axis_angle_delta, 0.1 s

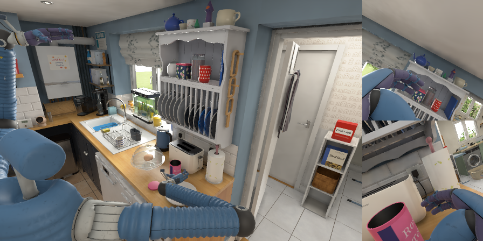R 630 -463 107, 91 20 -36, 24 -97 9, 116, tips 16 -28 138, 23 111 143, 6 111 142, -10 112 138. L 457 79 993, -14 -98 -11, -94 17 -31, 116, tips 15 27 139, 23 -111 142, 6 -111 142, -11 -111 137. Camera -446 -518 935, 93 2 -36, 3 -100 2

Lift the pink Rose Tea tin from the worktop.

right position: 0.4 -0.6 0.0; rotation: 0.14 -0.94 -0.32 1.5; thumb: 0.0 0.0 0.0; index: 0.0 0.0 0.0; ring: 0.0 -0.1 0.0
left position: 0.0 0.0 0.0; rotation: -0.84 -0.52 -0.15 0.1
